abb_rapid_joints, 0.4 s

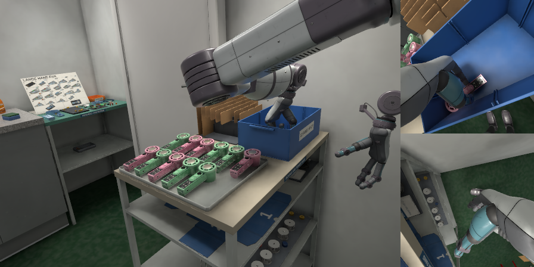R joints -17 13 -5 137 26 -97 142, 302 -120 789, 39 72 -58, -41 -42 -81, 119, tips 21 -14 152, 30 130 154, 6 130 155. L joints 78 26 -90 109 56 -94 99, 511 -39 865, -47 -4 -88, -84 -28 46, 17, tips 22 -32 153, 23 -85 155, 9 -53 87. Torso joints 540. Base. Camera -59 763 1237, 78 -53 -33, -58 -81 -7
T_ROB_R: MoveAbsJ [-17.2,13.2,-5.5,137.1,26.2,-96.5,142.0], vmax, fine, tool0;
T_ROB_R: g_MoveTo 119.0;
T_ROB_R: Set_thumb [21.3,-13.6,151.9];
T_ROB_R: Set_index [29.9,129.6,153.6];
T_ROB_R: Set_middle [5.7,130.3,154.5];
T_ROB_L: MoveAbsJ [77.5,26.2,-90.4,108.7,55.6,-93.5,98.7], vmax, fine, tool0;
T_ROB_L: g_MoveTo 16.6;
T_ROB_L: Set_thumb [21.9,-32.1,153.1];
T_ROB_L: Set_index [23.0,-84.7,155.0];
T_ROB_L: Set_middle [8.9,-53.4,87.3];
Set_torso [540.2];
Set_base [0.0,0.0,0.0];

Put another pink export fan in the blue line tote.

T_ROB_R: MoveAbsJ [-17.2,13.2,-5.5,137.2,26.1,-96.5,142.0], vmax, fine, tool0;
T_ROB_R: Set_thumb [21.2,-13.5,151.9];
T_ROB_R: Set_index [30.0,129.5,153.6];
T_ROB_R: Set_middle [5.7,130.2,154.5];
T_ROB_L: MoveAbsJ [77.2,22.5,-88.1,102.9,60.5,-93.7,96.0], vmax, fine, tool0;
T_ROB_L: g_MoveTo 16.9;
T_ROB_L: Set_thumb [22.2,-32.2,153.2];
T_ROB_L: Set_index [23.0,-84.7,155.1];
T_ROB_L: Set_middle [8.9,-53.6,92.0];
Set_base [0.0,0.1,0.0];
